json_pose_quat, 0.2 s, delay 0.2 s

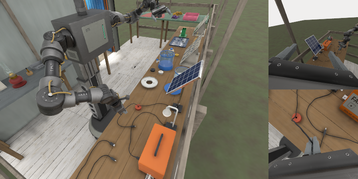R 470 -218 914, 23 32 -92, 82 -57 0, 2. L 452 432 1370, 66 -73 -19, -74 -59 -32, 110. Camera 824 -646 1635, -39 62 -68, 87 50 -4
{"right": {"position": [0.470, -0.218, 0.914], "rotation": [0.091, -0.869, -0.453, -0.178], "gripper": 0.002}, "left": {"position": [0.452, 0.432, 1.370], "rotation": [0.159, 0.643, -0.426, 0.617], "gripper": 0.110}}

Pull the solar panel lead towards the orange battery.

{"right": {"position": [0.432, -0.195, 0.861], "rotation": [0.090, -0.844, -0.507, -0.150], "gripper": 0.000}}
